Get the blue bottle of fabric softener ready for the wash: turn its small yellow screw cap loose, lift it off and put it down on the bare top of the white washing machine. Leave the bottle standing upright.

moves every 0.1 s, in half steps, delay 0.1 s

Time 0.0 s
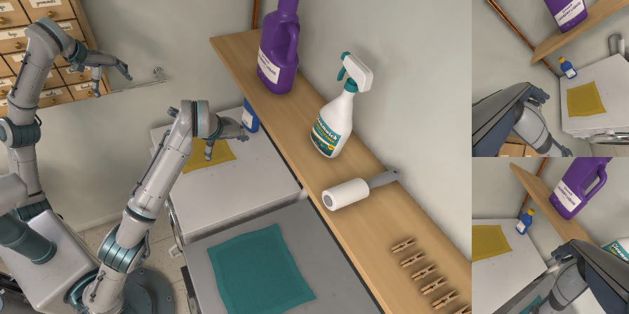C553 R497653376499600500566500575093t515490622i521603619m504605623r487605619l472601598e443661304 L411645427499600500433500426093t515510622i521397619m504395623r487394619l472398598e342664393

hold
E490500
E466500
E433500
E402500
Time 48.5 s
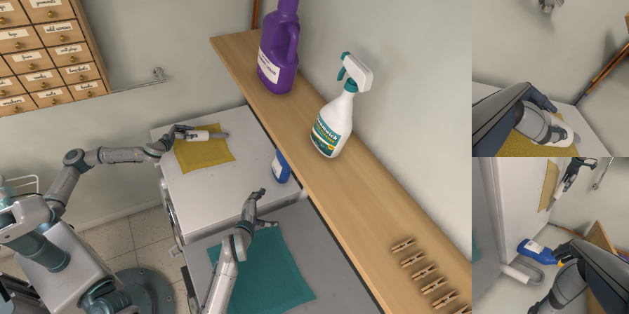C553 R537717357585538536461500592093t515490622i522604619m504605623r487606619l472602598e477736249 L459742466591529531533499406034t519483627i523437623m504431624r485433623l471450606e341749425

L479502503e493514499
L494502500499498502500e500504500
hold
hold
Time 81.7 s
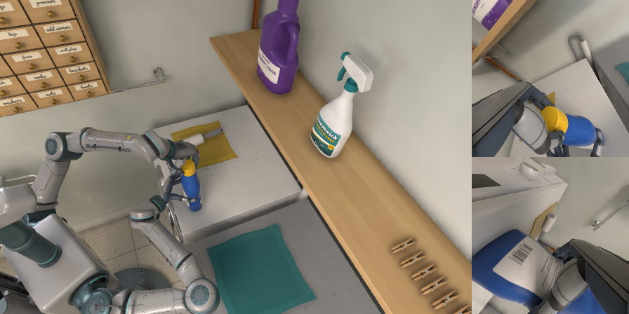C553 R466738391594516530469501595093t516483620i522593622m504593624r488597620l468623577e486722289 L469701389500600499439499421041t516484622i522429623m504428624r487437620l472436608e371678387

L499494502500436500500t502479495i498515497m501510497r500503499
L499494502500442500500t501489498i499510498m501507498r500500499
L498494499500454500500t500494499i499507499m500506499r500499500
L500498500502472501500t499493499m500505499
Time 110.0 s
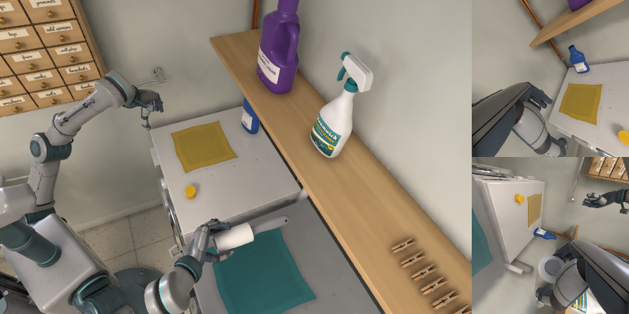C553 R501681317583547531465500594044t516516622i521574623m505575623r488568619l473570607e468728235 L440667414500600500471500404071t515495622i521410622m504410623r488409619l472409604e364673386

R500500500500502500500
R500500500
hold
R500498500
R500492500 L500494500e503494497
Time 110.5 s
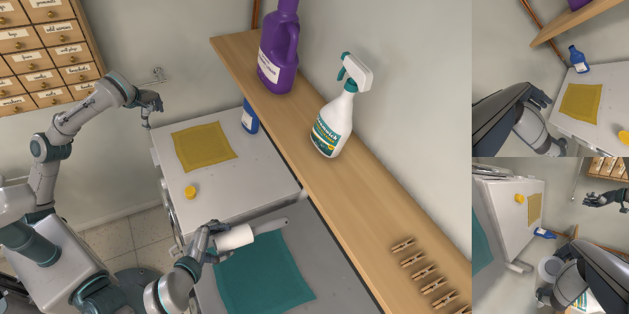C553 R501681316583547530466500594044t516516622i521574623m505575623r488568619l473570607e468728235 L440667414500600500471500404071t515495622i521410622m504410623r488409619l472409604e364673386

R500482500e498482499 L500484500e503484497
R497472500e497470497 L500472500e500472500
R497462500e500462500 L498460499e503462500
R498452499e503456503 L500452500e508458494
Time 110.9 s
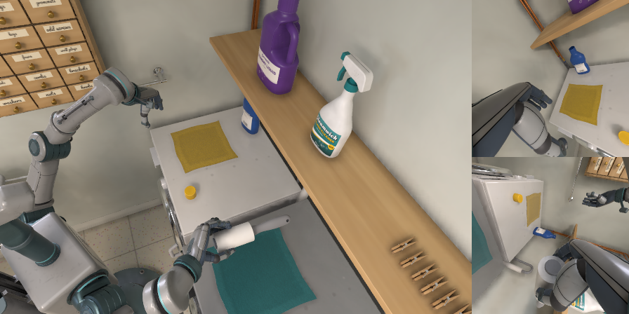C553 R501676317583547530466500594044t516516622i521574623m505575623r488568619l473570607e468722235 L440662414500600500471500404071t515495622i521410622m504410623r488409619l472409604e365668385

R500450500e503452503 L500450500e508458491
R500456500e502456501 L500456500e504460495
R500460500e500462500 L500462500e501462498
R500462500e500464500 L500464500e500462500
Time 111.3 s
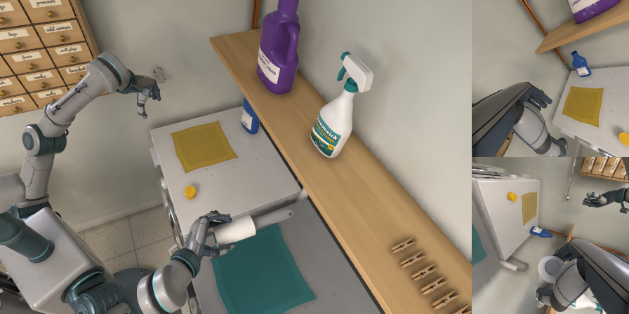C553 R501667316583547530466500594044t516516622i521574623m505575623r488568619l473570607e468715236 L440652414500600500471500404071t515495622i521410622m504410623r488409619l472409604e366661384

R500466500e498466499 L500466500e497462503
R500462500e500462500 L499462502e500462500
R500462500e500462500 L499462502e500462500
R498464499e498464499 L500466500e500462503
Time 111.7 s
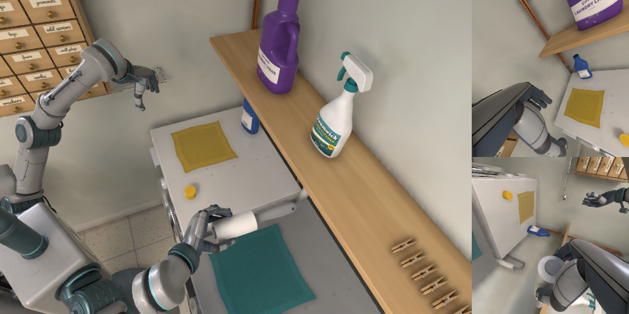C553 R501658317583547530466500594044t516516622i521574623m505575623r488568619l473570607e468704236 L440643414500600500471500404071t515495622i521410622m504410623r488409619l472409604e366650384

R498462499e500464500 L500464500e502462501
R500464500e500464500 L500464500e500462500
R500462500e500464500 L500464500e500462500
R500462500t502542483m500483494r501496499e500462500 L500462500e502462501
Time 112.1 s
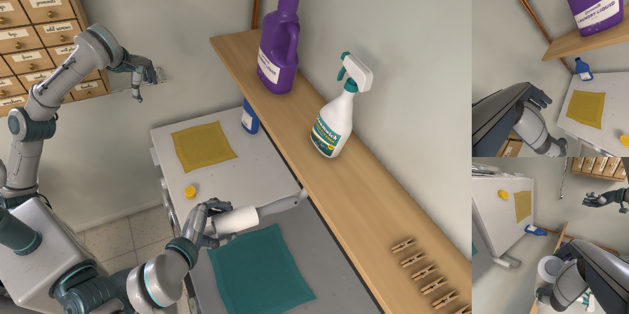C553 R501650316583547530466500594044t516516622i521574623m505575623r488568619l473570607e468696236 L440635414500600500471500404071t515495622i521410622m504410623r488409619l472409604e366642384

R499462502e500462500 L500462500e502462501
R500462500e500462500 L500462500e501462498
R500462500e500462500 L498462499e500462500
R500466500e498466499 L498466499e497462503
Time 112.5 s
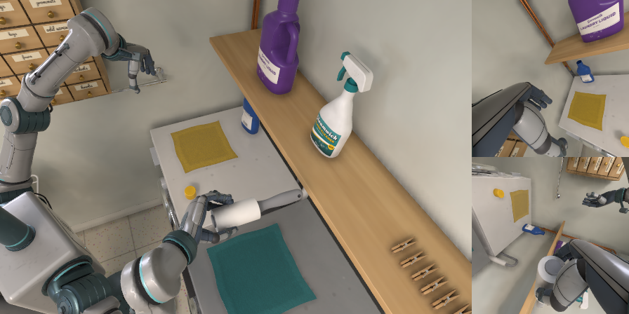C553 R501642316583547530466500594043t516516622i521574623m504575623r488568619l473570607e468690236 L440628414500600500471500404071t515495622i521410622m504410623r488409619l472409604e366636384

R498470499e497470495 L500472500e492462509
R498482499e495480493 L500482500e491470513
L499494502
hold
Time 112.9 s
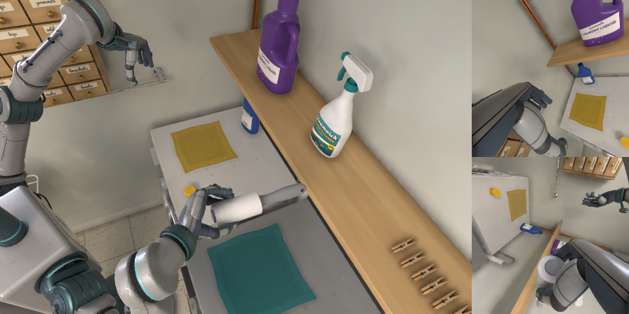C553 R501636316583547530466500594043t516516622i521574623m504575623r488568619l473570607e468683235 L440622414500600500471500404071t515495622i521410622m504410623r488409619l472409604e364628386

R502498501
hold
hold
R511498502
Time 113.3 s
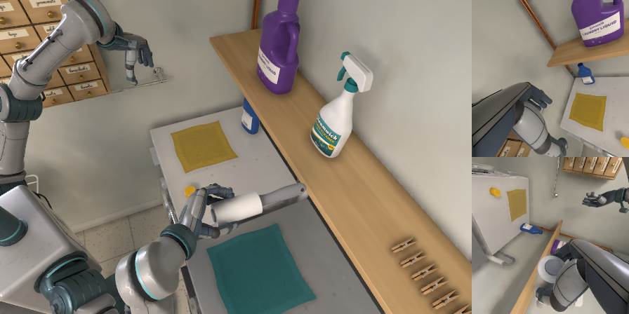C553 R501636317583547530466500594043t516516622i521574623m504575623r488568619l473570607e468683235 L440622414500600500471500404071t515495622i521410622m504410623r488409619l472409604e364628386

R529498507
R547500510500498497500
R562500514
R572502515500498500500
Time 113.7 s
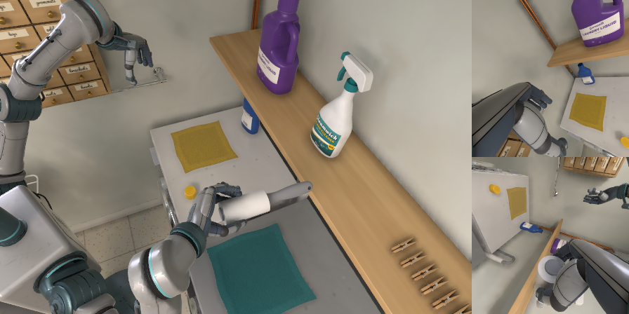C553 R507636318583546531465500594043t516516622i521574623m504575623r488568619l473570607e468683236 L440622414500600500471500404071t515495622i521410622m504410623r488409619l472409604e364628386

R577502515500498500500
R580502515
R580502515501498498500
R579504516501496498500
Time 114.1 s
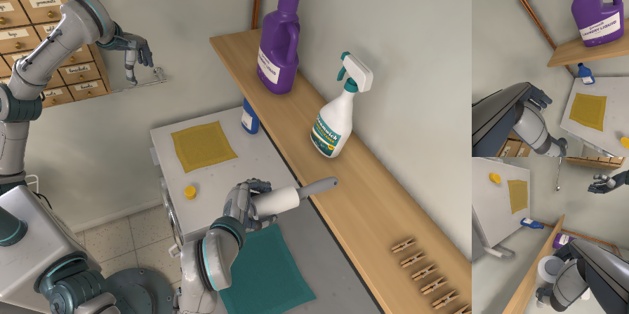C553 R524637321582547532464500593043t516516622i521574623m504575623r488568619l473570607e471680239 L440622414500600500471500404071t515495622i521410622m504410623r488409619l472409604e364628386

R580506517
R579506516500498497500
R579508516500498497500
R579510519501498498500
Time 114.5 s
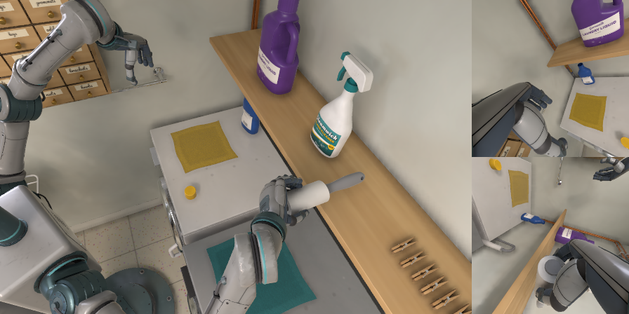C553 R542638325582547534462500592043t516516622i521574623m504575623r488568619l473570607e474675245 L440622414500600500471500404071t515495622i521410622m504410623r488409619l472409604e364628386

R576512519501498498500
R568512517
R556512515498498499500
R539512513
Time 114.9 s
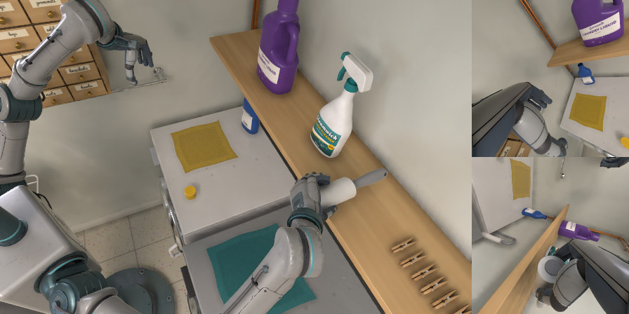C553 R559641329581546535460500592043t516516622i521574623m504575623r488568619l473570607e478670253 L440622414500600500471500404071t515495622i521410622m504410623r488409619l472409604e364628386

R529510509501500498500
R520508507
R514506505
R507502504
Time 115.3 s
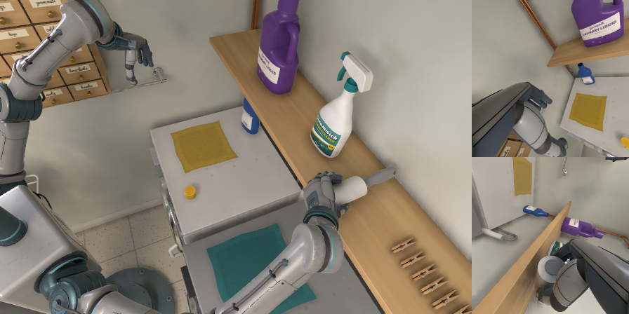C553 R566644331581546536459500591043t516516622i521574623m504575623r488568619l473570607e480668259 L440622414500600500471500404071t515495622i521410622m504410623r488409619l472409604e364628386

hold
hold
hold
hold
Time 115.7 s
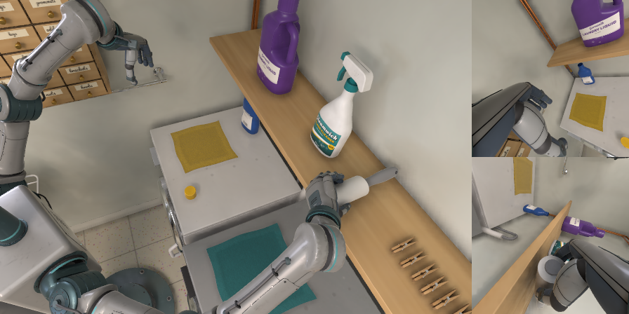C553 R567644332581546536459500591043t516516622i521574623m504575623r488568619l473570607e480668259 L440622414500600500471500404071t515495622i521410622m504410623r488409619l472409604e364628386

hold
R500502500
R500506500
R498510499
R498510499
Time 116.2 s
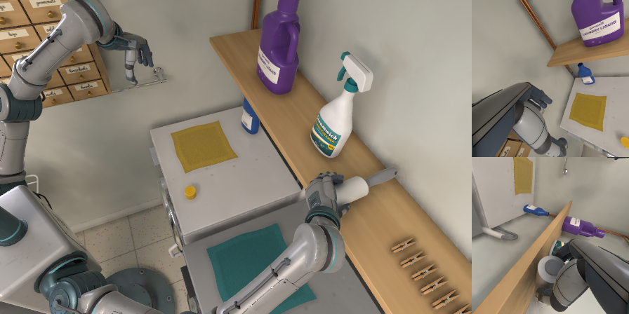C553 R567645332581546536460500591043t516516622i521574623m504575623r488568619l473570607e480669258 L440622414500600500471500404071t515495622i521410622m504410623r488409619l472409604e364628386

R500508500
R500506500
R500506500
R500506500
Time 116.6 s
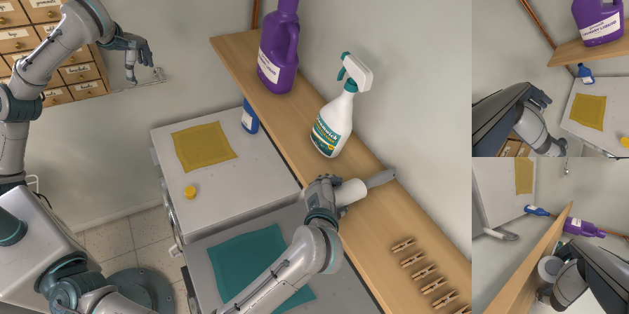C553 R567647332581546536460500591043t516516622i521574623m504575623r488568619l473570607e480669258 L440622414500600500471500404071t515495622i521410622m504410623r488409619l472409604e364628386

R500506500
R500498500
hold
hold
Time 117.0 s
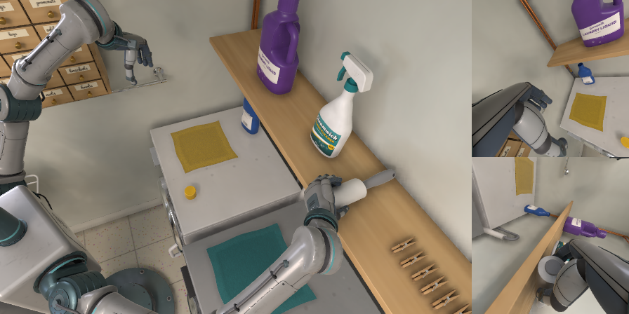C553 R567647332581546536460500591043t515516622i521574623m504575623r488569619l473570607e480670257 L440622414500600500471500404071t515495622i521410622m504410623r488409619l472409604e364628386

hold
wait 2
R500500500t500523494i499488498m500491497r501498500
Rt499500500i501500500m499500500r500501500
Rt500498500i500502500m500502500r500502500l500502500
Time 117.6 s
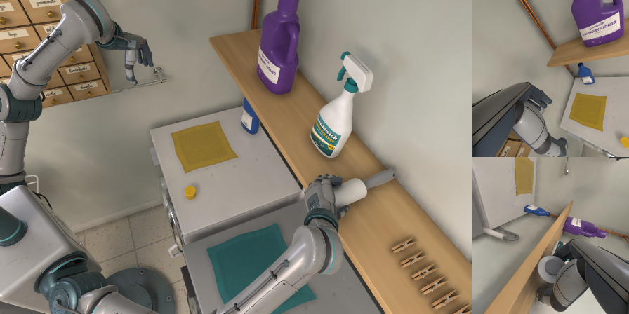C553 R568647332581546536460500591044t515516622i521574623m504576623r488569620l473570607e480670258 L440622414500600500471500404071t515495622i521410622m504410623r488409619l472409604e364628386

Rt500496499i500504500m500504500r500504500l500504500
Rt500491499i499510500m501510500r500512500l500514498
Rt500487499i499515500m501515500r500520500l501515497
Rt500493500i500511500m500509500r500516500l500513497
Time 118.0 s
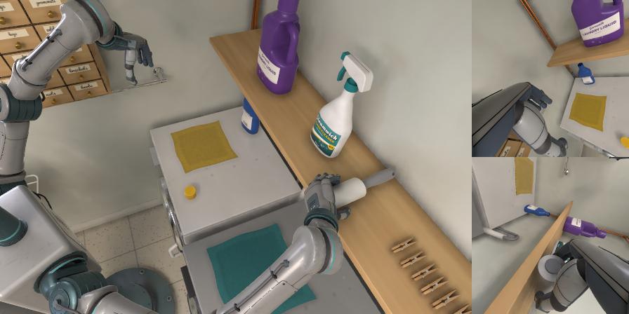C553 R567647332581546536460500591060t515508622i521582623m504584623r488578620l473580607e480670258 L440622414500600500471500404071t515495622i521410622m504410623r488409619l472409604e364628386

Rt500499500i500505500l499508498
hold
Rt500502500
hold
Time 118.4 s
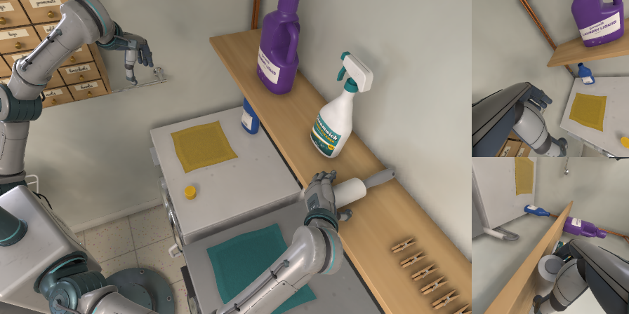C553 R567647332581546536460500591071t515504622i521590623m504590623r488591620l472590604e480670258 L440622414500600500471500404071t515495622i521410622m504410623r488409619l472409604e364628386

hold
hold
hold
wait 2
R499488502
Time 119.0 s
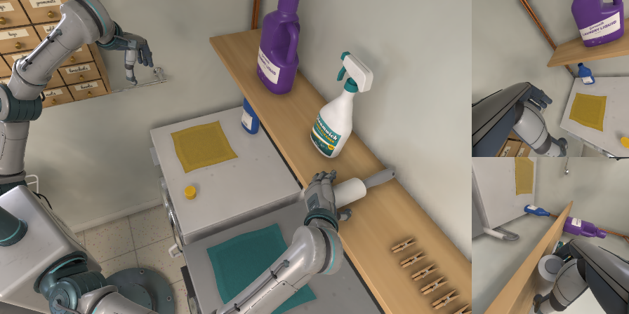C553 R567647332581546536460500591070t515505622i521590623m504590623r488591620l472591604e480670258 L440622414500600500471500404071t515495622i521410622m504410623r488409619l472409604e364628386

R500476500
R500462497
R501452493
R507452483
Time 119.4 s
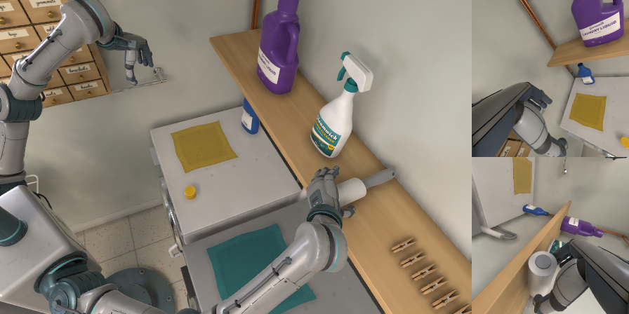C553 R568641331581546536459500591070t515505622i521590623m504590623r488591620l472591604e480667260 L440622414500600500471500404071t515495622i521410622m504410623r488409619l472409604e364628386

R514462469
R519476458
R518490455
R515504465
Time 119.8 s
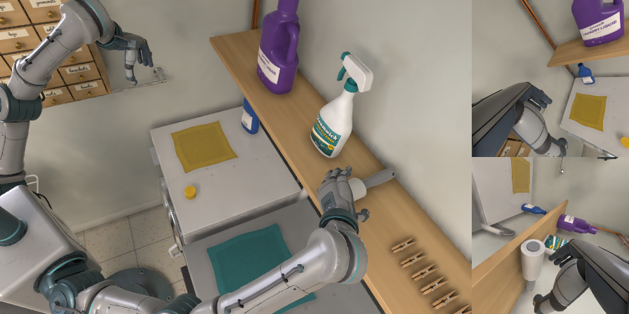C553 R571634324581546536459500591070t515505622i521590623m504590623r488591620l472591604e479660266 L440622414500600500471500404071t515495622i521410622m504410623r488409619l472409604e364628386

R511510478
R506508490
hold
hold
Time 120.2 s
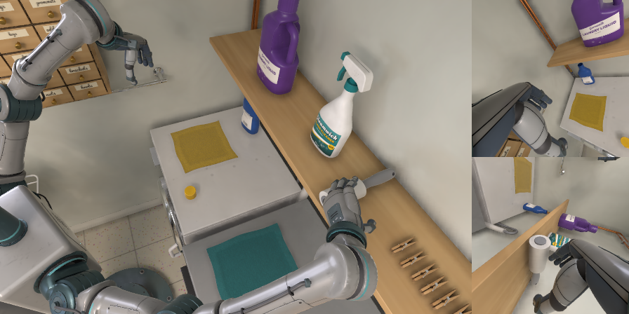C553 R573635320581546536459500591070t515505622i521590623m504590623r488591620l472591604e479660266 L440622414500600500471500404071t515495622i521410622m504410623r488409619l472409604e364628386

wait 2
R499502502
R499506504
R499508504
R499508502
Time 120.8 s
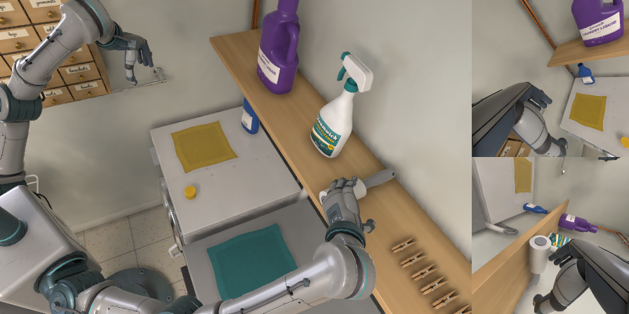C553 R572636320581546536460500591070t515505622i521590623m504590623r488591620l472591604e479661265 L440622414500600500471500404071t515495622i521410622m504410623r488409619l472409604e364628386

R500506500
R500506500
R500506500
R502500501
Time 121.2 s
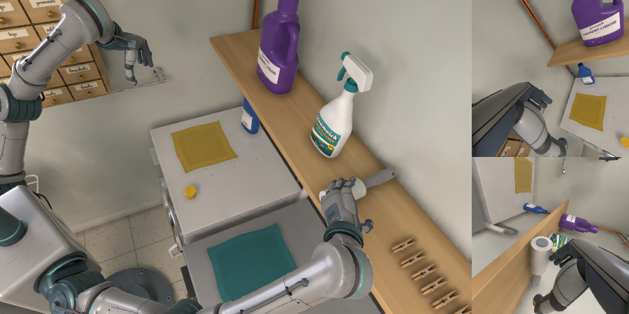C553 R572637321581546536460500591070t515505622i520590622m504590623r488591620l472591604e479662264 L440622414500600500471500404071t515495622i521410622m504410623r488409619l472409604e364628386

R502498501i502499500
Ri502499500
hold
Ri502500500
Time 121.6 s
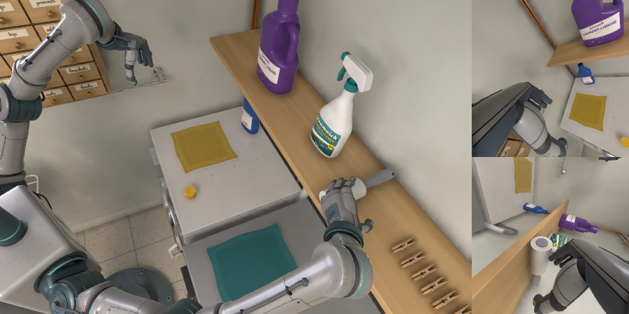C553 R572636321581546536460500591070t515505622i521590622m504590623r488591620l472591604e479662264 L440622414500600500471500404071t515495622i521410622m504410623r488409619l472409604e364628386

R501502498
hold
R500502503
R499502504
R498502509
R497502513
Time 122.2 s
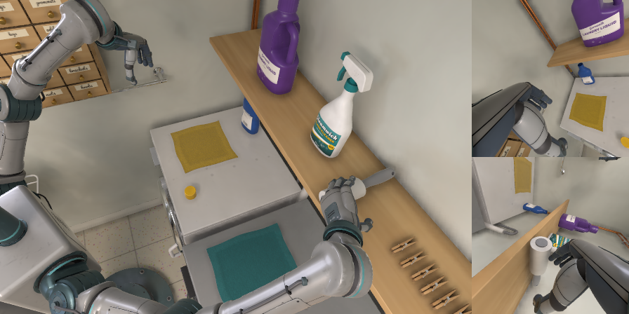C553 R572636321581546536460500591070t515505622i521590622m504590623r488591620l472591604e479662264 L440622414500600500471500404071t515495622i521410622m504410623r488409619l472409604e364628386

R495502514
R495504514
R495504514i501498500
R495502514i501497500
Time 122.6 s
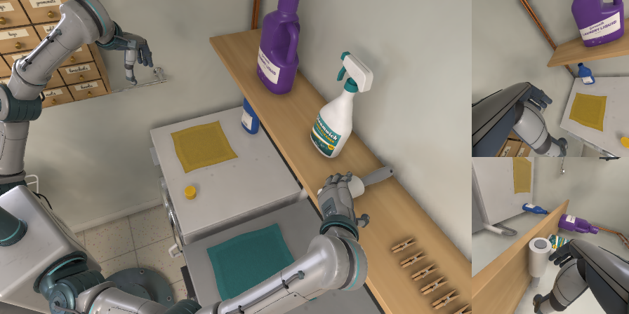C553 R571636324581546536460500591070t515505622i521590622m504590623r488591620l472591604e479662263 L440622414500600500471500404071t515495622i521410622m504410623r488409619l472409604e364628386

R495502514i501496500
R497502513i501496501
R496502510i500494501
R499502507
